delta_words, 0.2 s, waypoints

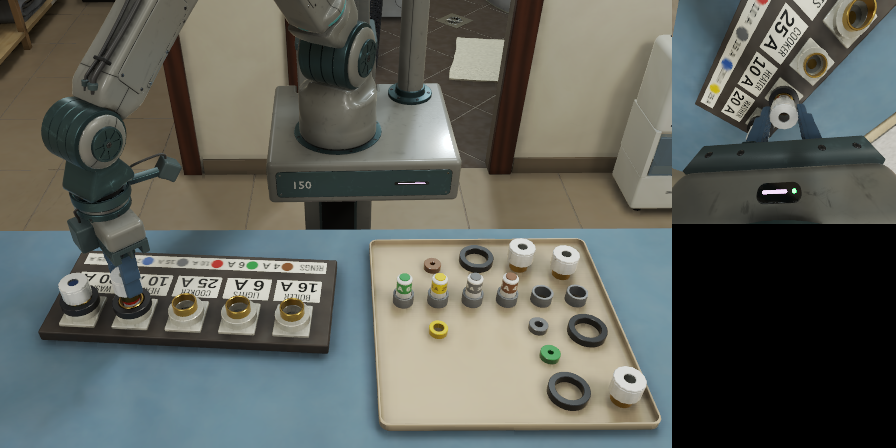R -287 616 636, -1 100 0, 63 1 -77, 36. Base. Camera 710, -1 64 77, 100 1 0

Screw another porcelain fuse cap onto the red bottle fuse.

R down 7 tipaway 0 close 36 B500500500
